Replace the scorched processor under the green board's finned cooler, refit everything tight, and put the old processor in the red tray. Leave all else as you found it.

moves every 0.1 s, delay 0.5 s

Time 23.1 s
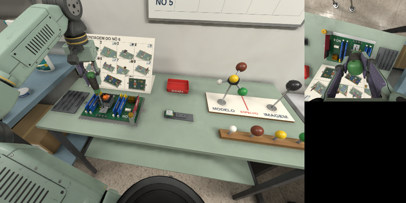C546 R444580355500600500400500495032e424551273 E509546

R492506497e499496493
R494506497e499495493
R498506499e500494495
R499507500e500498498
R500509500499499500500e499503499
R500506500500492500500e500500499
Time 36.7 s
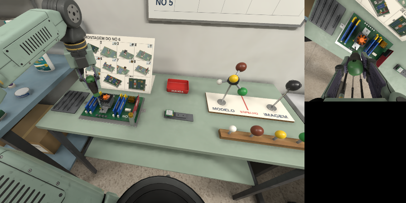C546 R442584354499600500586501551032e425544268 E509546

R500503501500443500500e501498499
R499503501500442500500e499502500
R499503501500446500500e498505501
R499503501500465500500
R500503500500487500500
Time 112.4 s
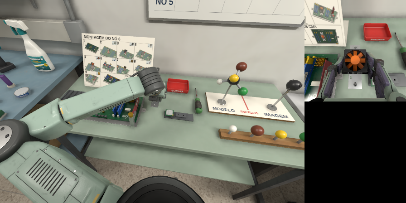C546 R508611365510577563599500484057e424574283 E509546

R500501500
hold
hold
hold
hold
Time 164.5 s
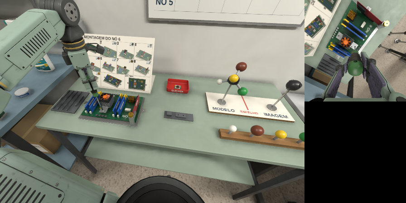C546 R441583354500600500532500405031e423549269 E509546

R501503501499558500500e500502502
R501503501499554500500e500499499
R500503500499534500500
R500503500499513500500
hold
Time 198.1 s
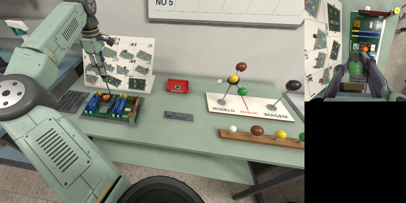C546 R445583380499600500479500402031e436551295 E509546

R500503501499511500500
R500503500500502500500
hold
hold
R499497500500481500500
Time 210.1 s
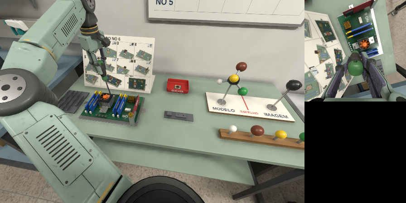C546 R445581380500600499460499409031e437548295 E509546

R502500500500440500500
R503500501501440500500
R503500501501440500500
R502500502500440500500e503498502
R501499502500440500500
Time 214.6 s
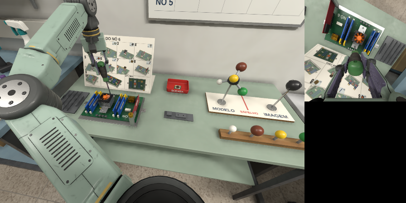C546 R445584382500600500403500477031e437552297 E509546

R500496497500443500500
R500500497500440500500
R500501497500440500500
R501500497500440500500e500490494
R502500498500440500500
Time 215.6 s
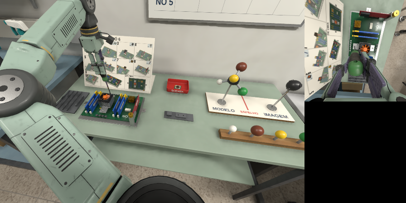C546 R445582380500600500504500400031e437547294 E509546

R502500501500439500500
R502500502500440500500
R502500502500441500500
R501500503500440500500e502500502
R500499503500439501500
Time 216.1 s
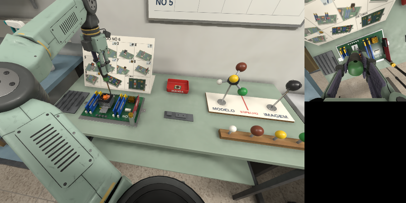C546 R447582379500600500591500460031e438543292 E509546

R499501503500439500500
R499500503501440500500e500502502
R499500502501440500500
R498501502500444500500
R499504501500465500500
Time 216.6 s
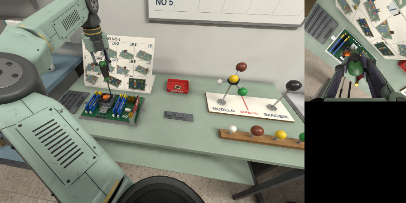C546 R448582381500600500576500565031e440539292 E509546

R500507500500489500500
R500506500500507500500
R501503500500519500500
R501503499500536500500
R501503498500550500500
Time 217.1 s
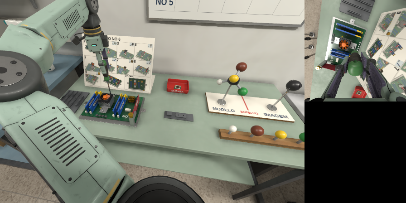C546 R447583382500600500476500597031e441538293 E509546

R500503498500557499500
R500503498500558499500
R500503498500558499500
R500503498500558500500
R499503498500558500500
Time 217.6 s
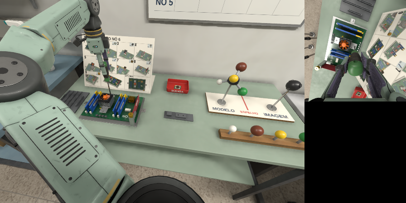C546 R448584382499600500493500600031e441539293 E509546

R498503498500558499500
R497503499500558499500
R498503499500557499500e496507499
R498503500500559499500
R498503500500558499500
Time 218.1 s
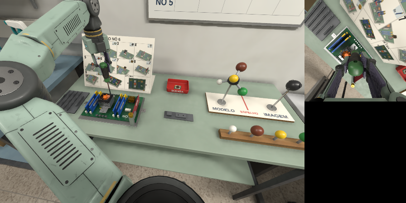C546 R448584380499600500583501556031e438544293 E509546

R497503501500557499500
R497503501500557499500
R498503502500558499500
R499503502499558500500
R499503502499558500500
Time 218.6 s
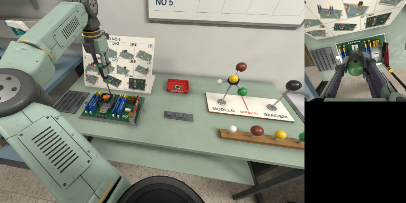C546 R447584379499600500589501454031e436547293 E509546

R499503503499558499500
R499503503499557499500
R500503503500558500500e501497500
R501503502500558500500
R501503502500555500500
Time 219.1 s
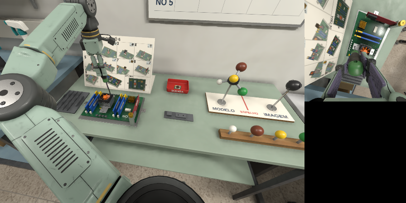C546 R445584380499600500503500400031e436550295 E509546

R501503502499535500500
R500503501499513499500
hold
hold
R499497499500481500500
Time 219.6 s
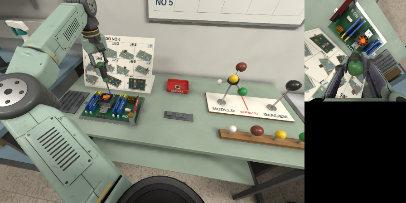C546 R445584381499600500415500448031e436551296 E509546

R499492498500461500500
R499492497500449500500
R500497497500444500500
R500500497500440500500e500491494
R500500497500440500500
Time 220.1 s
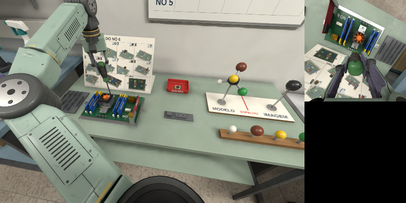C546 R445584382500600500403500477031e437552297 E509546

R501499497501439500500
R502500498501440500500
R503500499500441500500
R503500499500440500500
R503500500500440500500
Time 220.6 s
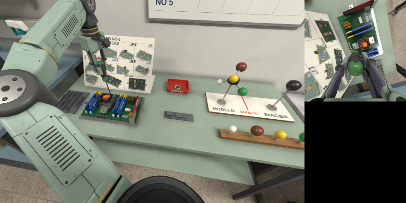C546 R445582380500600500460499408031e437548295 E509546

R503500500500441500500
R503500500500440500500
R503500501501439500500
R502500502501440500500e502496500
R501500503500440500500
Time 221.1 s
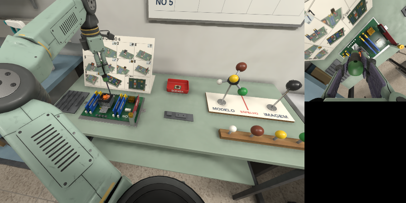C546 R446582379500600500566500425031e438543292 E509546

R501500503500439500500e504497503
R501500503500439501500e502502505
R500500503500440500500
R499500503500441500500
R498500502500441500500e501501502
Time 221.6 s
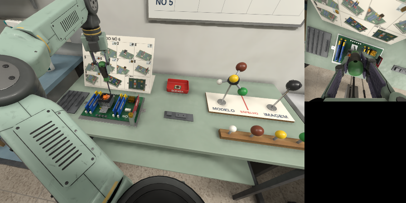C546 R448582380500600500597500525031e439540292 E509546

R499501502501443500500e498505502
R499505501500465500500
R499507500500489500500
R500505500500507500500
R501503500500519500500
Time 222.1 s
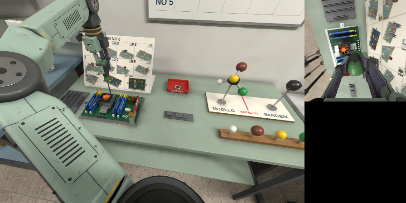C546 R448582381500600500519501598031e441538293 E509546

R501503499500535500500
R502503498500550500500
R501503498500556499500
R500503498500558499500
R500503497500558499500
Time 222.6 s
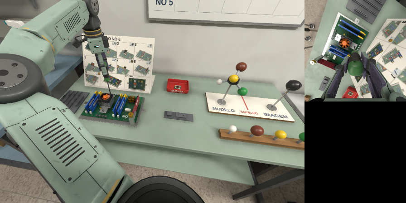C546 R447584382500600500470500596031e440540294 E509546

R499503497500557499500
R499503498500557499500e496505498
R498503498500557499500
R498503499500559500500
R498503499499557500500
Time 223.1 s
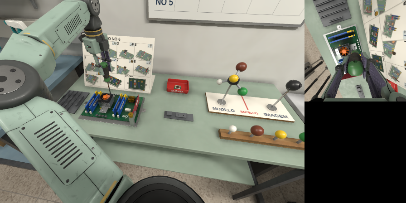C546 R448584381499600500554501584031e438543294 E509546

R498503500499558499500
R497503500500559499500
R497503500500559499500
R497503501499559499500
R498503502499557499500
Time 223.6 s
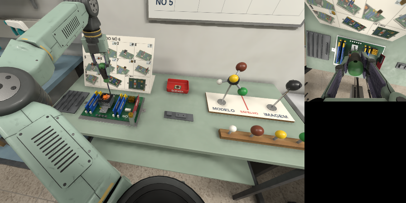C546 R447584380499600500600501494031e436546293 E509546

R498503502499558500500
R499503502500558500500
R499503503499557499500e502498501
R499503503499558500500
R500503503499558500500
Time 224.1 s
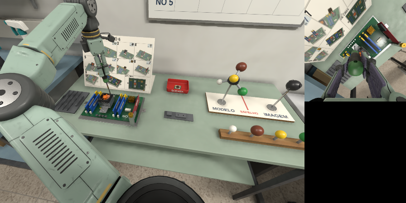C546 R446584380499600500544500410031e435550294 E509546

R501503503499559500500
R501503503499554500500
R501503501500534500500
R500503500
R499503500500503500500
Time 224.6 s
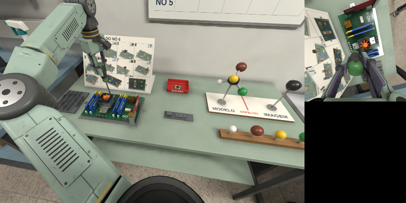C546 R445584381499600500443500418031e436551295 E509546

hold
hold
R500497500500481500500
R499492499500460500500
R499492498500449500500
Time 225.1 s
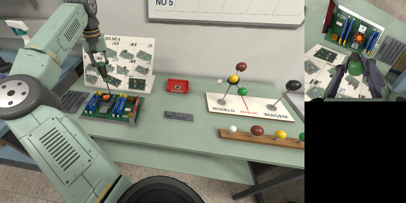C546 R445584382499600500403499476031e436552297 E509546

R500497497500444500500
R500500497500441500500
R500501496500440500500
R501500497500439500500
R503500498500439500500e501490495
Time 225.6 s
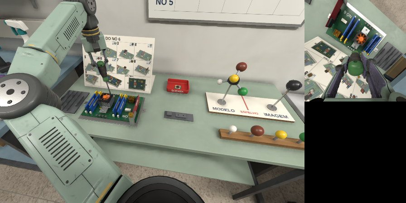C546 R445583381500600500413500450031e437551296 E509546

R503500498500441500500
R503500499501441500500
R503500499501439500500
R503500500500440500500
R503499501500440500500
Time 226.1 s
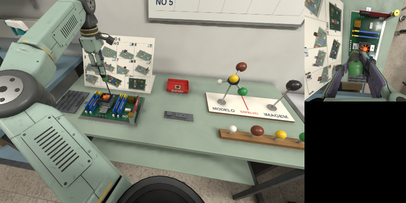C546 R445582380500600500505500400031e437548294 E509546

R502500502500441500500
R502500502500441500500
R502500502500439500500
R501500503501440501500e502499501
R501500503501440501500
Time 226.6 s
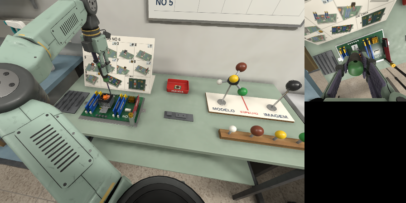C546 R447583379500600500592500461031e438543292 E509546

R500500503500439500500
R499499503500440500500e502502504
R498500503500440500500
R498502502500443500500
R499504501501465500500
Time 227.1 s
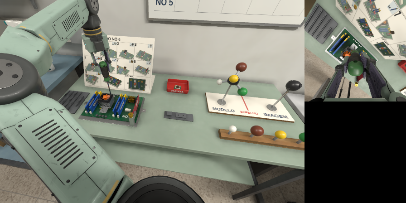C546 R448583381499600500576500565031e440539292 E509546

R500507500501489500500
R500505500500507500500
R501504500500520500500
R501503499500536500500
R501503498500551500500
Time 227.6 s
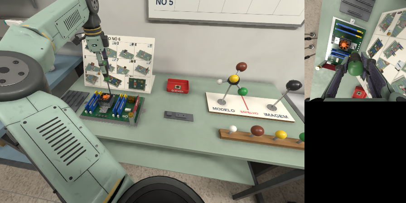C546 R447583382500600499476500597031e442538294 E509546

R500503498500559499500
R500503498500559499500
R500503498500560499500
R500503497500559500500
R499503497500559499500
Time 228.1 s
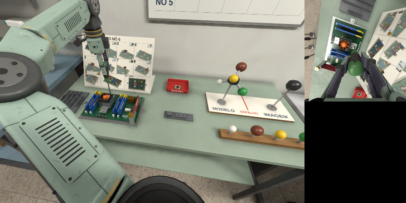C546 R448584382499600500494500600031e440539293 E509546

R498503498500560499500
R497503499500561499500e496506499
R497503499500560499500
R497503500500560499500
R497503500500560499500
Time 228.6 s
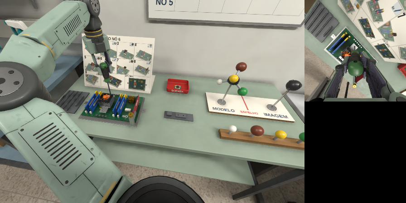C546 R448584380499600500586501552031e438544293 E509546

R497503501500560499500
R498503502500560499500
R498503503499560500500
R498503503499562500500
R499503503500562499500
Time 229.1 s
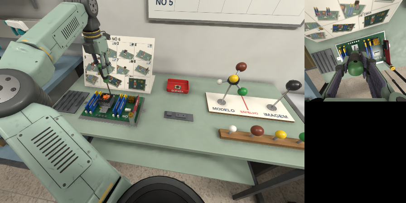C546 R446584379499600500585501447031e436547293 E509546

R499503502500558499500
R500503502500538500500
hold
hold
hold
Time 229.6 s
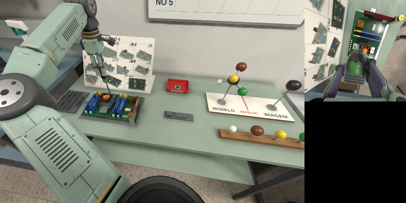C546 R445584380499600500493500400031e436551295 E509546

R500497500500498499500
R500491500500494500500
R500480499500495500500
R501471499
R504464499500499499500
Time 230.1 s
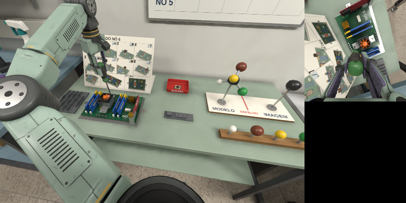C546 R445584381499600500444500417031e436552296 E509546

R509462498
R521471493500499497500
R534487489500498495500
R540498486499497494500
R543501486499497493500
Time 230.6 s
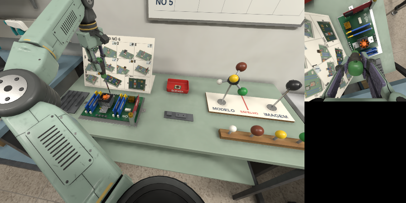C546 R445577381500600500449500414031e438548297 E509546

R545502485499497493500
R544503485499496493500
R544503486499496493500
R545503485498497492500
R546502485499497492500
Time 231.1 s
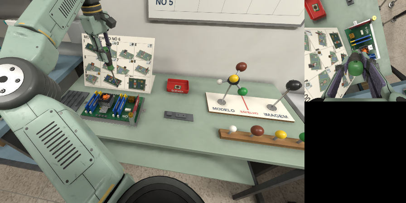C546 R458565376506600500452503412031e440543296 E509546

R544503486499497493500
R545503486499497493500
R545503485498497493500
R546504485498497492500
R545504485499497492500e502502504
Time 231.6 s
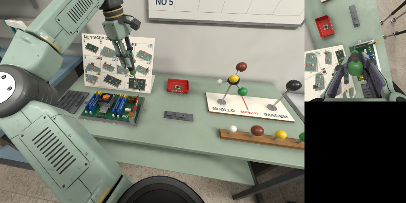C546 R482566368518598499458507409031e438546295 E509546

R545504486499497493500
R544504486498497493500
R546504485498497493500
R546505485498497493500
R545505485498497493500
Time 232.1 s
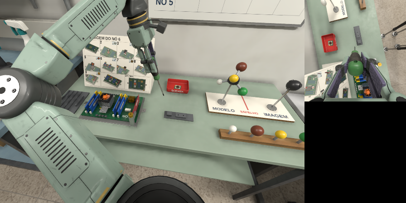C546 R506568360530595499465510407031e438548297 E509546

R545505486498497492500
R546505486498497492500
R545505486499497493500e510499510
R545505485499497493500e512497510
R545506485498497493500
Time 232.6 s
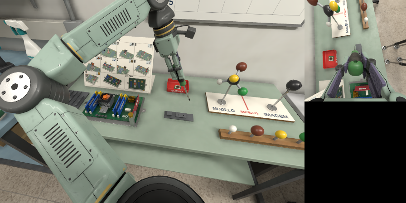C546 R530570352541591498471511405031e441549300 E509546

R544508487498498493500
R542512488498498493500
R540520491498498493500
R535529494499499493500
R531538497499500493500
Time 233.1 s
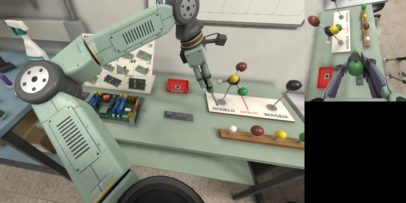C546 R555573344552585498478511403031e447549306 E509546

R526544499499500493507
R519543500499500494500
R511538502
R498532506501500501500
R487530509501500505500
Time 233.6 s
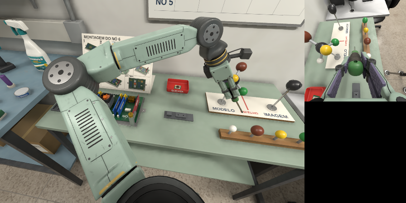C546 R577582339562579497483509402031e455552314 E509546

R481531509501499508500
R482533507501499509500
R485534505502499509500
R488535505502499509500
R493527504501499507500
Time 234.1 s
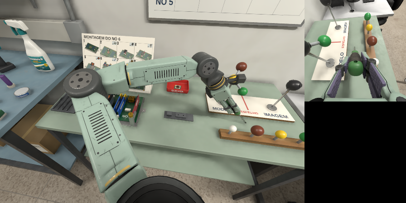C546 R585603339567574496483510402032e457563319 E509546

R496519503501499505515
R498509501
hold
hold
hold
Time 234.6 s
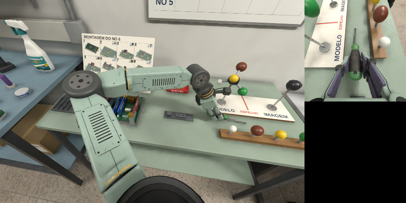C546 R577620343556583498483510402032e456564319 E509546

hold
hold
hold
R500488500
R500475500
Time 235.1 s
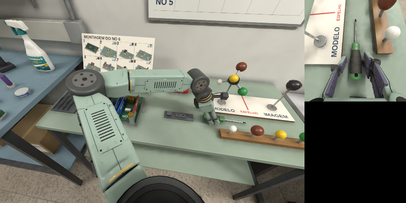C546 R576626344552585500484510402047e457563319 E509546

R498461500
R496454500502498501523
R489458500506495501500e492466483
R482465499509492502500e485465476
R477474498512490502500e480481476
R474478498514488502500e477495478
R472479498514487502500e478503481
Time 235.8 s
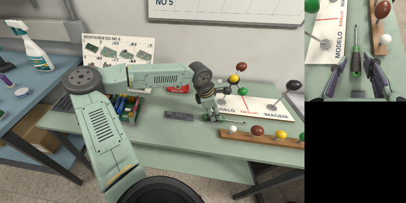C546 R575616344552585500484510402047e457559318 E509546

R472479498514487502500e480505483
R475482499513489502500e484498482
R478484499511490502500e488497485
R484489499508493502500e493502493
R490493500505495501500e496505498
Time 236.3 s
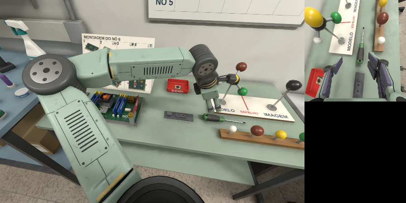C546 R565598343548585524499528404070e448547307 E509546

R496497501e499503500
Re500500500
hold
hold
R500500500
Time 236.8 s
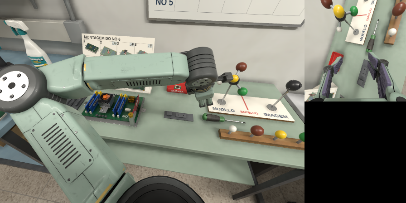C546 R553589342538578550515548414070e440548299 E509546

hold
hold
hold
hold
hold
